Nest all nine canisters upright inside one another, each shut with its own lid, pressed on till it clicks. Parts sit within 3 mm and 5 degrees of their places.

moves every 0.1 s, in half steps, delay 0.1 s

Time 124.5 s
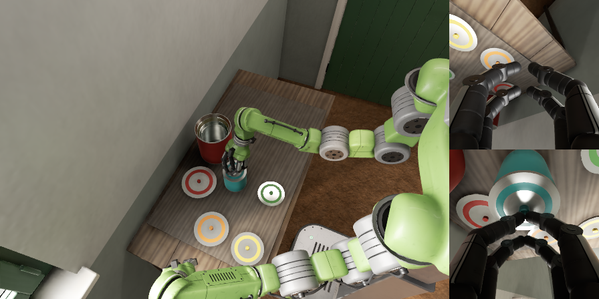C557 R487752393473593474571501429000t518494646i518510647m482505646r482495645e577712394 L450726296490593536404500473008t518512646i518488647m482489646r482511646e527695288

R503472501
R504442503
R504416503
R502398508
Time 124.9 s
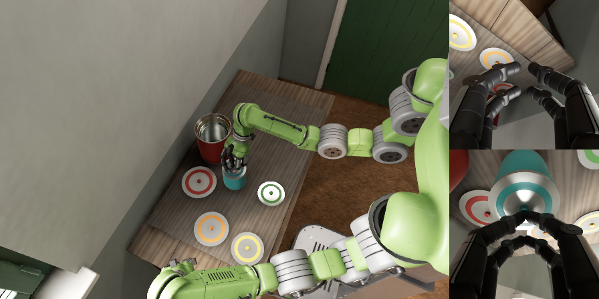C557 R487744394473593474571500429000t518494646i518510647m482505646r482495645e576709394 L450726296490593536404500473008t518512646i518488647m482489646r482511646e527695288

R497392513
R491392522
R487394529
R485396537
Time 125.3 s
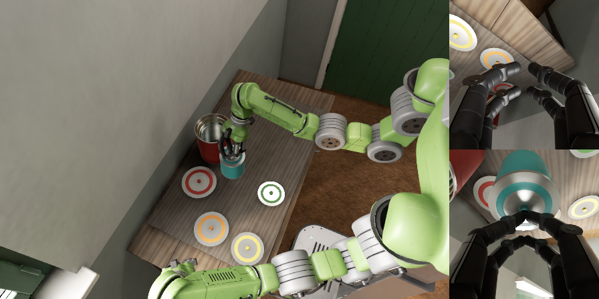C557 R485723397473593474571500429000t518494646i518510647m482505646r482495645e572697396 L450726296490593536404500473008t518512646i518488647m482489646r482511646e527695288

R483400542
R479408553
R474422564
R465442578
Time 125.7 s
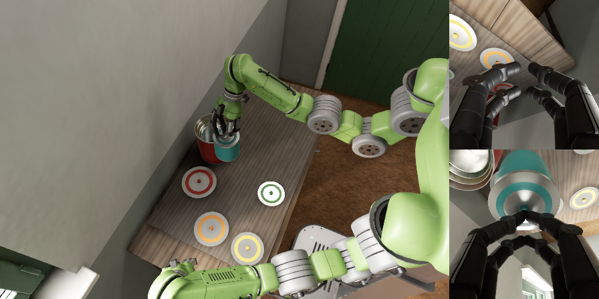C557 R480704406474593473571500429000t518494646i518510647m482505646r482495645e564681401 L450726296490593536404500473008t518512646i518488647m482489646r482511646e527695288

R458460587
R457480593
R460496591
R468516576
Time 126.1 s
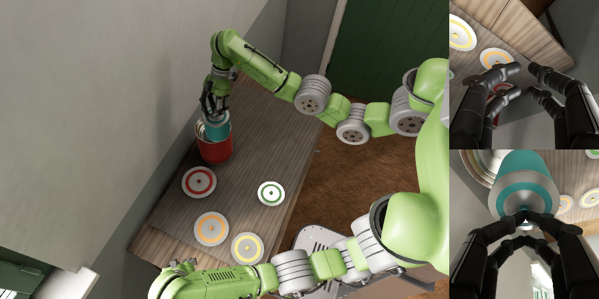C557 R471697424475593473571499429000t518494646i518510647m482505646r482495645e555669411 L450726296490593536404500473008t518512646i518488647m482489646r482511646e527695288

R476526556
R486530536
R495526518
R501516506
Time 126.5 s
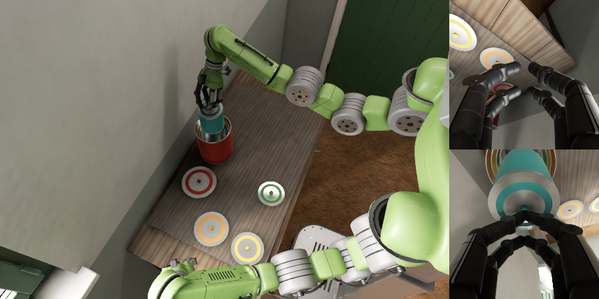C557 R466702435474593473571499429000t518494646i518510647m482505646r482495645e549667419 L450726296490593536404500473008t518512646i518488647m482489646r482511646e528695288

R503506501
hold
hold
hold
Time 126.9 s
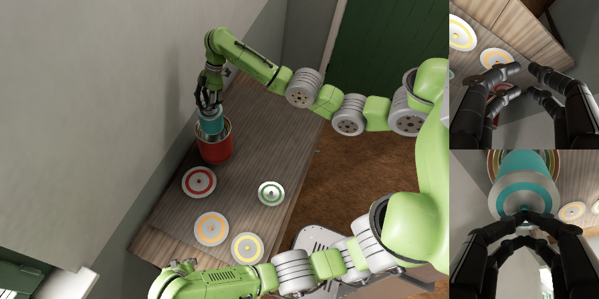C557 R466704435474593473571500429000t518494646i518510647m482505646r482495645e549669419 L450726296490593536404500473008t518512646i518488647m482489646r482511646e528695288

hold
hold
R506496499
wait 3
R506508499
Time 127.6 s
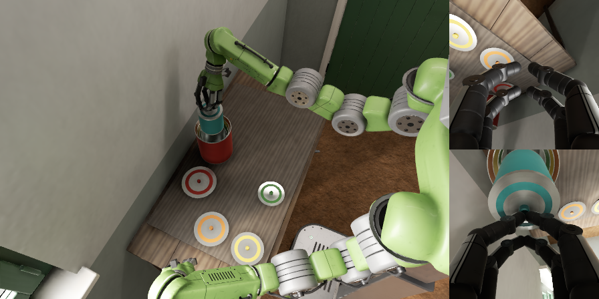C557 R466704435473593474571500429000t518494646i518510647m482505646r482495645e549669419 L450726296490593536404500473008t518512646i518488647m482489646r482511646e528695288

R508520498
R508532498
R506538499
R504554500
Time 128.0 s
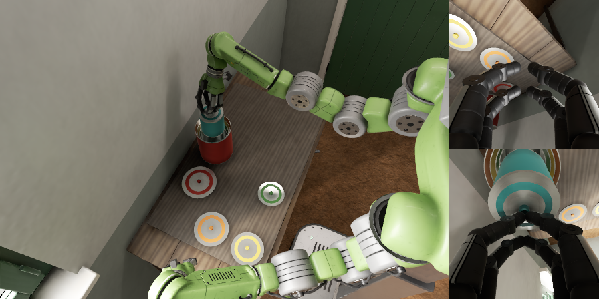C557 R466709435474593474571500429000t518494646i518510647m482505646r482495645e550673419 L450726296490593536404500473008t518512646i518488647m482489646r482511646e527695288

R504572500
R504584500
R504584500
R504584500
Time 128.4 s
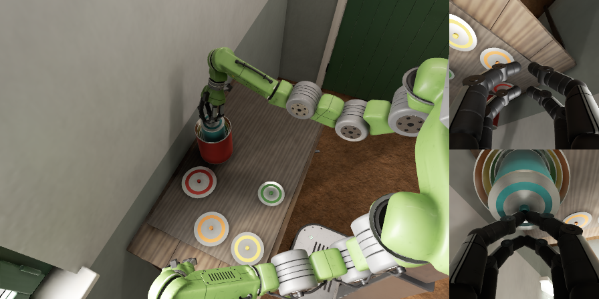C557 R466725435474593473571500429000t518494646i518510647m482505646r482495645e551682418 L450726296490593536404500473008t518512646i518488647m482489646r482511646e527695288

R504582500
R504578500
R504570500
R504552500
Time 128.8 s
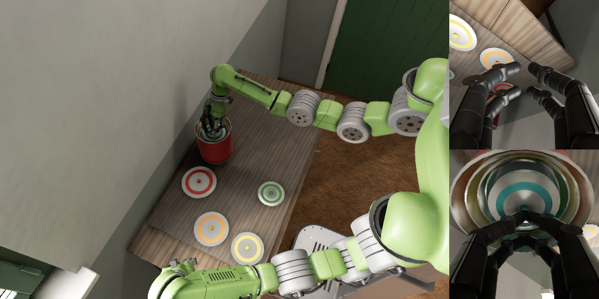C557 R466742435474593473571500429000t518494646i518510647m482505646r482495645e552692418 L450726296490593536404500473008t518512646i518488647m482489646r482511646e528695288

R504532500
R502516499
R504512498
hold
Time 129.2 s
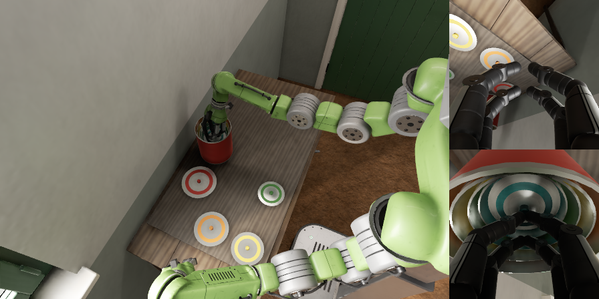C557 R466749435473593474571500429000t518494646i518510647m482505646r482495645e553695417 L450726296490593536404500473008t518512646i518488647m482489646r482511646e528695288

R504506500
hold
hold
R504504500t500525485i500463475m500468478r500532478
R504502500t500518490i500471483m500476485r500524485
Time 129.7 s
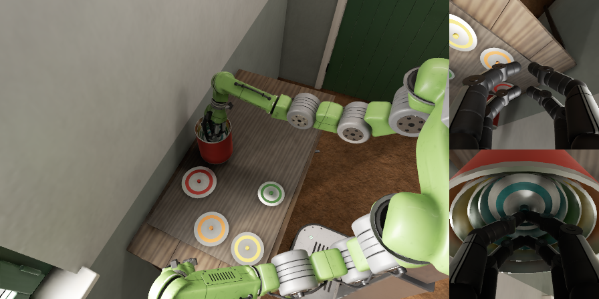C557 R466749435473593474571500429000t518494646i518510647m482505646r482495645e552695417 L450726296490593536404500473008t518512646i518488647m482489646r482511646e527695288

R504500500t500505497i500488494m500493496r500507496
R504498498500500500500t500495500i500501499m500506501r500495501
Rt500493500i500503499m500507501r500493501
R503494501t500493501
R504476500t500496501
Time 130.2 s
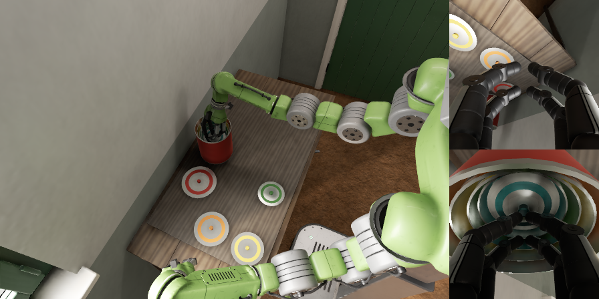C557 R466749435474593474570500429005t518489646i518510646m482510646r482490646e552695417 L450726296490593536404500473008t518512646i518488647m482489646r482511646e527695288

R504456500t500499500r500499500e496486502
R504436500t500501500e493478504
R504428500
R503436501
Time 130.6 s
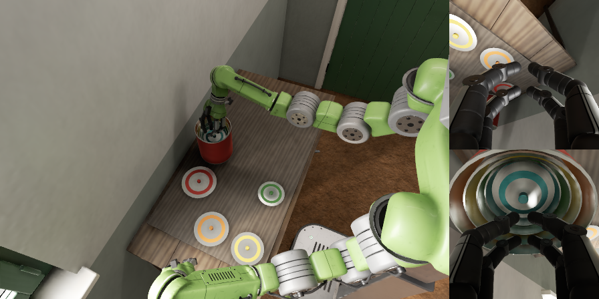C557 R466739435473593474570500429009t518488647i518512646m482512647r482488646e552693417 L450726296490593536404500473008t518512646i518488647m482489646r482511646e527695288

R503458501
R503478501
R504492500
hold
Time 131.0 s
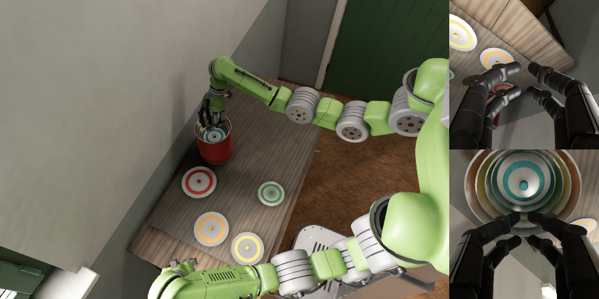C557 R466732435474593474570500429009t518488647i518512646m482512647r482488646e551688418 L450726296490593536404500473008t518512646i518488647m482489646r482511646e527695288

hold
R516490488
R533480472
R555476453
R569478437
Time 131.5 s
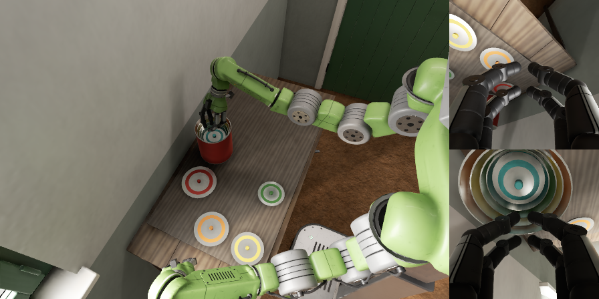C557 R469730432473593474570500429009t518488647i518512646m482512647r482488646e554690416 L450726296490593536404500473008t518512646i518488647m482489646r482511646e527695288

R580494427
R582510426
R580530427
R576542429
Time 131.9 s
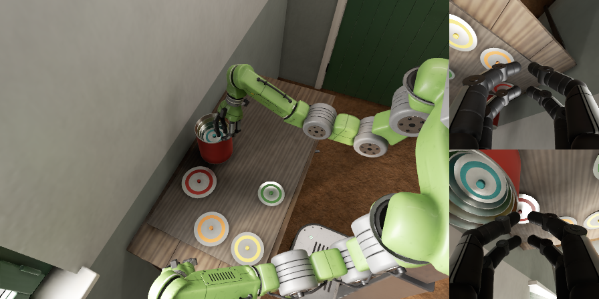C557 R483729418473593475570501429009t518488647i518512646m482512647r482488646e567700407 L450726296490593536404500473008t518512646i518488647m482489646r482511646e527695288

R574552432
R572554433
R571558432
R571558432
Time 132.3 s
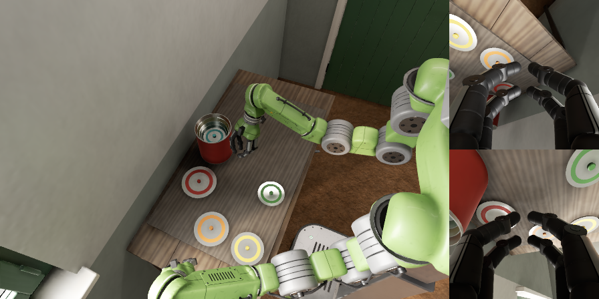C557 R498738404473593475570501429009t518488647i518512646m482512647r482488646e583711397 L450726296490593536404500474008t518512646i518488647m482489646r482511646e527695288

R569560432
R568560435
R567564438
R565568441
